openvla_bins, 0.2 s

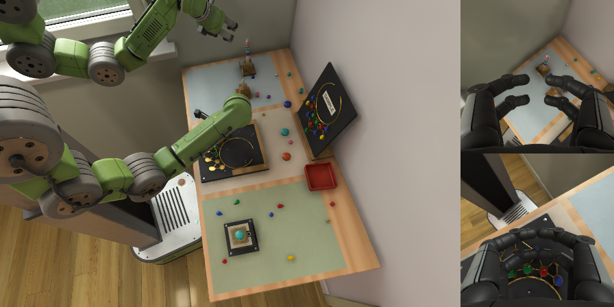R -91 -59 902, -44 24 87, 32 -86 40, 0, tips 18 -8 131, 18 7 131, -18 7 130, -18 -6 130. L -22 -408 829, 37 -8 93, 85 44 -30, 22, tips 18 19 130, 18 -19 131, -18 -19 131, -18 19 131. Base. Camera 804, -8 -45 -89

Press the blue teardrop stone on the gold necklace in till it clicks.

127 131 132 128 128 128 0 128 127 127 128 127 126 128 127 127 128 129 127 128 128 128 128 128 128 44 128 128 128 128 128 128 128 128 128 128 128 128 128 128 128
